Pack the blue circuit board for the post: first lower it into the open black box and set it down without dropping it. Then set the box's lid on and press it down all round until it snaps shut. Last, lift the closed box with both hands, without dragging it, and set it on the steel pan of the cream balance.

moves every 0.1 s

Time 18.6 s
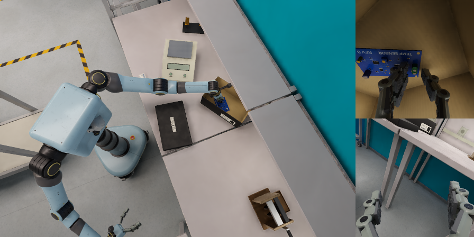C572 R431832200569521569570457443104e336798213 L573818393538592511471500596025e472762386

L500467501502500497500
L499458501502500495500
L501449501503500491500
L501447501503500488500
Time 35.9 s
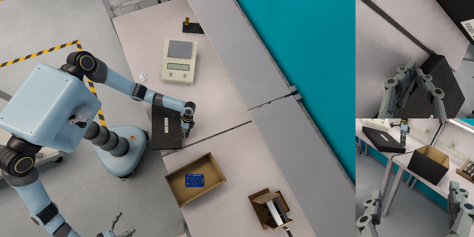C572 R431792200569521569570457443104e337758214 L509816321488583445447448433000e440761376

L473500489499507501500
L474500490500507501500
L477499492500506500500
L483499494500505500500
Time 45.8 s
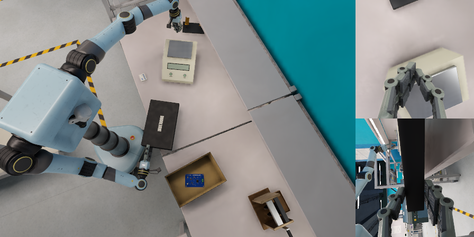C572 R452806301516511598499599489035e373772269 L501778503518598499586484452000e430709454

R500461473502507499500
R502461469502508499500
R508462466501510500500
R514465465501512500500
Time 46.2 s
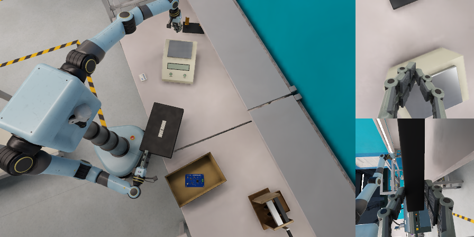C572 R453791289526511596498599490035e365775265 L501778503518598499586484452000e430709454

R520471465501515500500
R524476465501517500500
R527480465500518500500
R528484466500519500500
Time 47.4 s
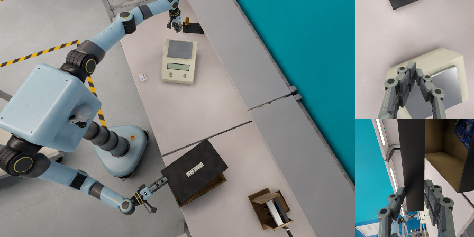C572 R483773251581515556484599497035e364773252 L501778503518598499586484452000e430709454

R515502480503510505500
R510505486503507504500
R505506492
R502505497500502501500
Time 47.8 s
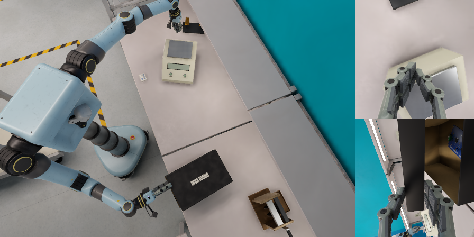C572 R487774245586518548478598502035e366772251 L501778503518598499586484452000e430709454

hold
hold
R500500500
hold
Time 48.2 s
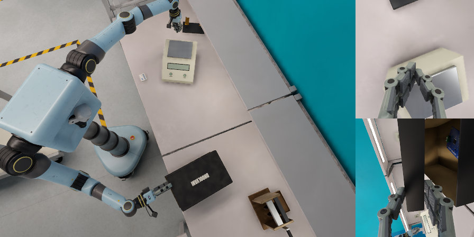C572 R487775245586519547478597502035e366772251 L501778503518598499586484452000e430709454

hold
R499506500
R499513500
R499519500
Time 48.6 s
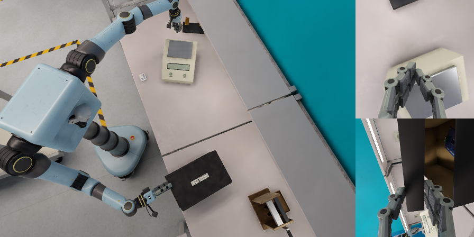C572 R487778245586519547478597502035e366772251 L501778503518598499586484452000e430709454

R499518500
R498512503
R496506507
R495501509
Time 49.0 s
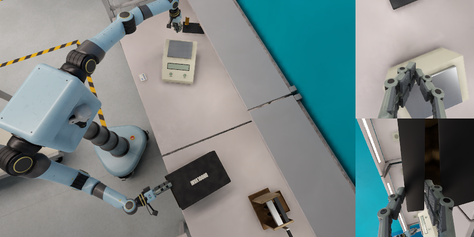C572 R487783246586519547478597502035e365773253 L501778503518598499586484452000e430709454

R495500508
R497500505499500499500
R499500502497499499500
R500501501495499498500
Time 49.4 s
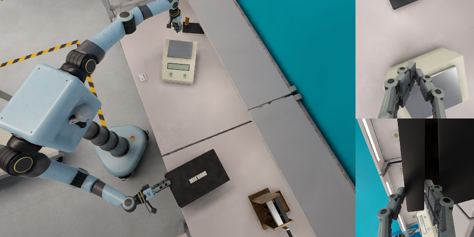C572 R486784248586519547478598501035e364774255 L501778503518598499586484452000e430709454

R500502501494499498500
R499503501494499499500
R498502500494499499500
R496501499495499499500
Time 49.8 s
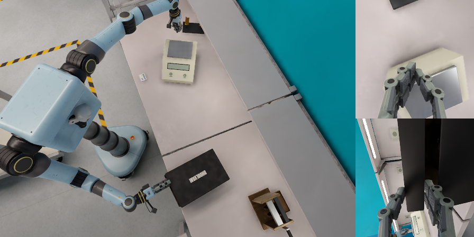C572 R485785249586522546480598492035e364774255 L501778503518598499586484452000e430709454

R493500497
R491499496
R492500496
R495504497501500498500
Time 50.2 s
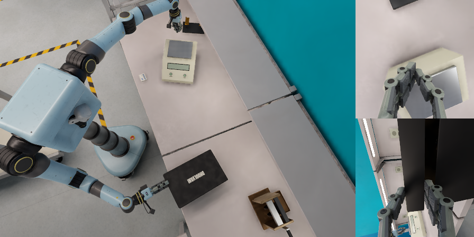C572 R483785248586523546480597489035e361774254 L501778503518598499586484452000e430709454

R497508498502500497500
R498512499502500496500
R498512499502501496500
R498513499502501496500
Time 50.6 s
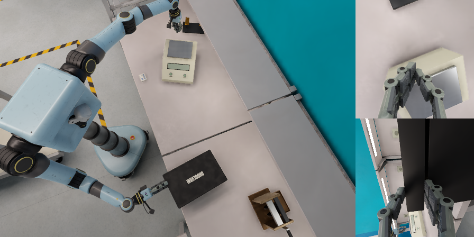C572 R482789247587517547485599492035e360775254 L501778503518598499586484452000e430709454

R498513500502500496500
R499512499502500496500
R499510499502500496500
R499506499
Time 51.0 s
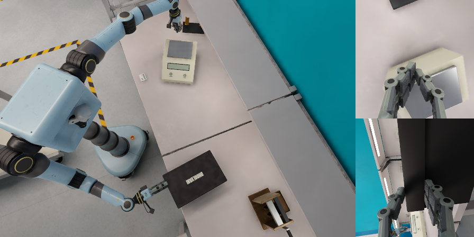C572 R481794247588511547490599495035e360775254 L501778503518598499586484452000e430709454

hold
hold
hold
hold
R500501500
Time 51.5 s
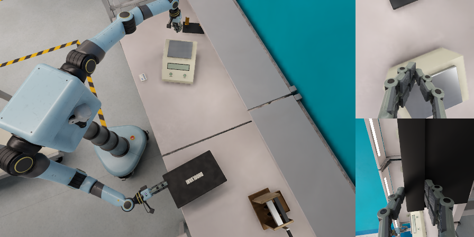C572 R481795247588511547491599495035e360775254 L501778503518598499586484452000e430709454

R500503500
R500505500
R500505500
R499505500
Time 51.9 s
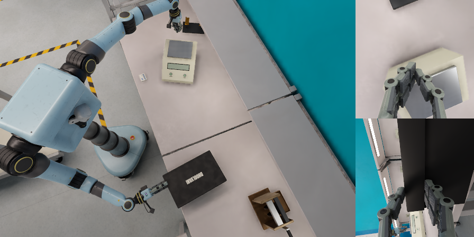C572 R481796247588511547491599495035e361774254 L501778503518598499586484452000e430709454

R499505500
R499505500
R500505500
R500505500
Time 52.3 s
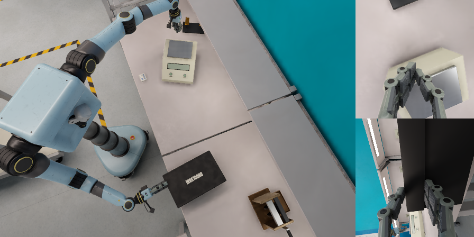C572 R481798247588510547491599495035e361774254 L501778503518598499586484452000e430709454

R500500500500500500500
hold
hold
hold
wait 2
